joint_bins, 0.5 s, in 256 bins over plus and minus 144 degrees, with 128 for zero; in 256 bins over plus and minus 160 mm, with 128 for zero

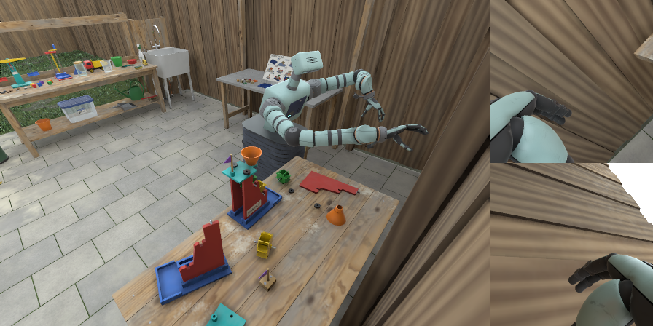R joints 90 53 -50 66 40 -4 -6, 832 -182 379, 96 1 -27, 17 74 65, 71, tips 13 -3 104, 18 81 105, 3 80 106. L joints 107 71 -66 116 104 -101 102, 559 160 274, 0 0 -100, -100 0 0, 81, tips 13 10 103, 18 -89 104, 3 -90 105. Torso joints 124. Base. Camera 900 -1219 867, -57 57 -59, 72 70 -3

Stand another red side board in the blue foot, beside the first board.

144 130 86 123 112 160 149 226 128 128 128 128 128 128 128 128 128 128 128 128 128 128 128 128 255 128 128 128 128 128 128 128 128 128 129 128 128 128
